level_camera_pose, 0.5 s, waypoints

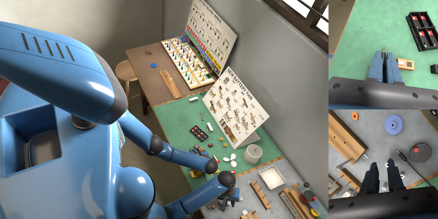R 322 1235 371, 24 96 -14, -94 26 22, 21. L 173 1320 691, -29 64 71, 92 0 38, 10. Base. Camera 1339, 0 80 61, 100 0 0
R580809343524596486406526522021 L543830423471564571592500538010 B500500500

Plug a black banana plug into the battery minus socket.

L543828422472567569592500538000
